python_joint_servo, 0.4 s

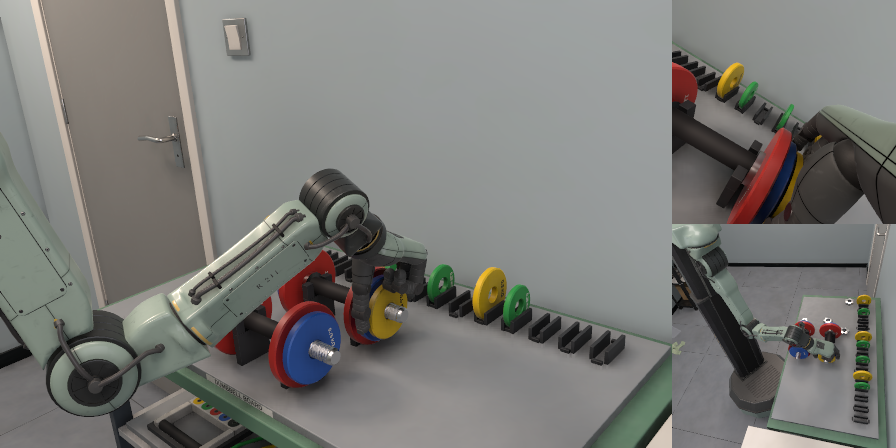R joints -11 10 109 22 -83 -18, 583 206 91, -1 15 -99, 81 58 8, 64, tips 17 0 149, 19 113 150, 8 53 78, -13 51 69. Torso joints 668. Base. Camera 387 -696 554, 13 93 -33, 98 -17 -8
arm.servo_j([-0.198, 0.182, 1.908, 0.383, -1.452, -0.307])
arm.gripper.move(0.064)
arm.move_thumb(0.017, 0.000, 0.149)
arm.move_index(0.019, 0.113, 0.150)
arm.move_middle(0.008, 0.053, 0.078)
arm.move_ring(-0.013, 0.051, 0.069)
torso.move(0.668)
base.move(0.000, 0.000, 0.000)

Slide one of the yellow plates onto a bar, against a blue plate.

arm.servo_j([-0.198, 0.182, 1.906, 0.385, -1.453, -0.309])
arm.gripper.move(0.073)
arm.move_thumb(0.020, -0.005, 0.149)
arm.move_index(0.019, 0.118, 0.150)
arm.move_middle(0.008, 0.053, 0.087)
arm.move_ring(-0.013, 0.049, 0.078)
